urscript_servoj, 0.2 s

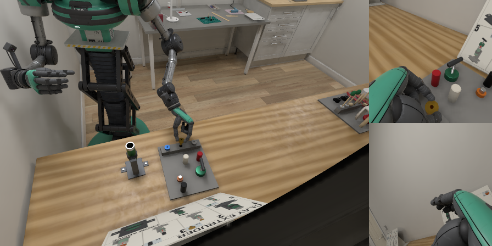R joints 10 5 -12 101 99 -56 -8, 433 48 353, -27 96 -6, 86 27 43, 96, tips 15 -12 123, 21 106 124, 4 106 125, -13 107 122, -28 104 102. L joints -12 33 0 100 -11 -53 116, 466 443 75, 63 -13 -77, -18 -98 1, 9, tips 15 -30 124, 16 -64 125, 7 -44 64, -10 -42 57, -22 -41 52. Torso joints 386. Camera 995 408 737, -69 5 -73, 1 100 7
servoj([0.1789, 0.0808, -0.2151, 1.7585, 1.7349, -0.9835, -0.1414]) # right
rq_move(0) # right
set_thumb([0.015, -0.012, 0.123]) # right
set_index([0.021, 0.106, 0.124]) # right
set_middle([0.004, 0.106, 0.125]) # right
set_ring([-0.013, 0.107, 0.122]) # right
set_little([-0.028, 0.104, 0.102]) # right
servoj([-0.2139, 0.5834, 0.0040, 1.7500, -0.1909, -0.9167, 2.0220]) # left
rq_move(230) # left
set_thumb([0.015, -0.030, 0.124]) # left
set_index([0.016, -0.064, 0.125]) # left
set_middle([0.007, -0.044, 0.064]) # left
set_ring([-0.010, -0.042, 0.057]) # left
set_little([-0.022, -0.041, 0.052]) # left
set_torso([0.386])

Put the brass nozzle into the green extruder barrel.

servoj([-0.2126, 0.5859, 0.0061, 1.7591, -0.1848, -0.9263, 2.0166]) # left
rq_move(255) # left
set_thumb([0.016, -0.035, 0.123]) # left
set_index([0.016, -0.058, 0.124]) # left
set_ring([-0.010, -0.043, 0.057]) # left
set_little([-0.022, -0.042, 0.052]) # left
